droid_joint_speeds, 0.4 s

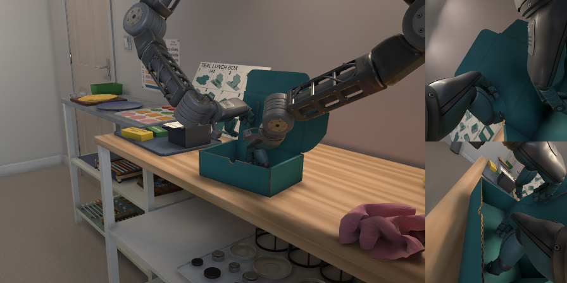R joints -6 36 -99 97 -55 -42 61, -24 -35 877, 12 -4 -99, 39 92 1, 68, tips 10 7 124, 20 90 125, 4 89 125, -12 90 122. L joints -33 22 -78 82 -105 -95 99, 26 88 981, 62 33 -71, -79 24 -57, 30, tips 15 -24 124, 21 -70 125, 4 -69 125, -13 -70 122. Torso joints 745. Base. Camera -777 -700 1250, 64 72 -27, 75 -66 0

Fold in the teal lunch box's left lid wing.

[0.00, 0.00, 0.00, 0.00, 0.00, 0.00, 0.00, 0.30, 0.000, 0.000, 0.000, 0.000, 0.000, 0.000, 0.000, 0.000, 0.000, 0.000, 0.000, 0.000, -0.09, 0.14, -0.14, 0.05, -0.05, 0.09, 0.01, 0.67, 0.000, 0.000, 0.000, 0.000, 0.000, 0.000, 0.000, 0.000, 0.000, 0.000, 0.000, 0.000, 0.000, 0.000, 0.000, 0.000]
